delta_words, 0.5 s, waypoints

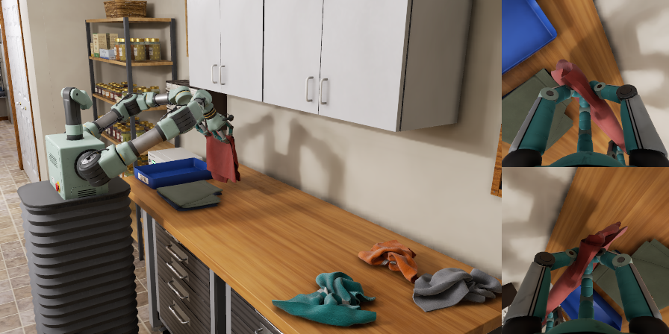R -103 487 2138, 48 82 31, -69 57 -45, 3, tips 0 -13 145, 6 6 142, -5 6 142. L -200 487 2289, 48 82 31, 68 -58 45, 3, tips 0 13 144, 3 -6 141, -7 -5 142. Base. Camera 765, 0 28 96, 100 -1 0

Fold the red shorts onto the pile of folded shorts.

R left 26 down 47 near 15 ccw 1 open 4t500521488i482487485m516487487 L left 26 down 47 near 14 tipaway 0 open 3t500482490i486512488m517510486 B500501500
